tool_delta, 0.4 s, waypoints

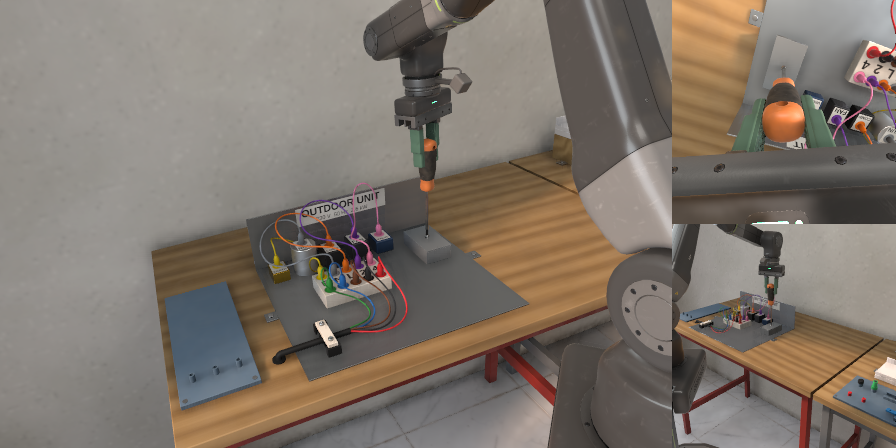R 138 346 914, 3 100 -4, -72 -1 -70, 31. Base. Camera 1333, -4 46 89, 100 10 0

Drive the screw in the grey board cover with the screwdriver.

R501500493503501420491 B500500500
